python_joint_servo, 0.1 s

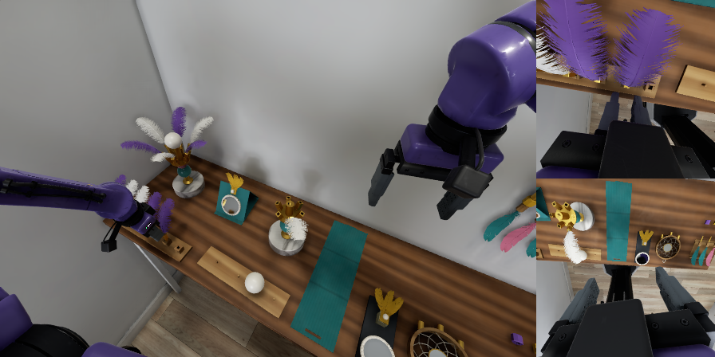R joints 150 39 60 110 100 108 -157, 401 -139 447, 0 0 -100, 0 -100 0, 94. L joints 153 53 -19 115 -61 -29 10, 404 445 101, 16 -4 -99, -25 -97 0, 23. Torso joints 824. Base. Camera 127 19 741, 66 17 -73, 24 -97 0
right.servo_j([2.617, 0.685, 1.045, 1.915, 1.750, 1.887, -2.739])
right.gripper.move(0.094)
left.servo_j([2.671, 0.929, -0.326, 1.999, -1.066, -0.512, 0.166])
left.gripper.move(0.023)
torso.move(0.824)
base.move(0.000, 0.000, 0.000)

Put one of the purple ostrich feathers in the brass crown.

right.servo_j([2.618, 0.687, 1.044, 1.916, 1.750, 1.887, -2.740])
left.servo_j([2.651, 0.929, -0.315, 1.994, -1.076, -0.502, 0.172])
